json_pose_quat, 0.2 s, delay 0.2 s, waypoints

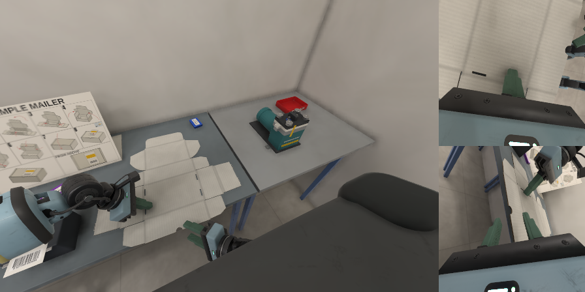R 338 3 795, 70 62 -36, 46 -1 89, 45. L 474 118 798, 1 -44 -90, -100 0 -1, 0. Base. Camera 178 -31 1333, 63 -26 -73, -39 -92 0
{"right": {"position": [0.338, 0.003, 0.795], "rotation": [0.148, 0.453, 0.688, 0.547], "gripper": 0.045}, "left": {"position": [0.474, 0.118, 0.798], "rotation": [0.156, 0.689, -0.688, 0.166], "gripper": 0.000}, "base": [0.000, 0.000, 0.000]}

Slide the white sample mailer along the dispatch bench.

{"right": {"position": [0.375, 0.002, 0.787], "rotation": [0.152, 0.456, 0.686, 0.547], "gripper": 0.030}, "left": {"position": [0.472, 0.117, 0.792], "rotation": [0.159, 0.690, -0.688, 0.162]}, "base": [0.000, -0.001, 0.000]}
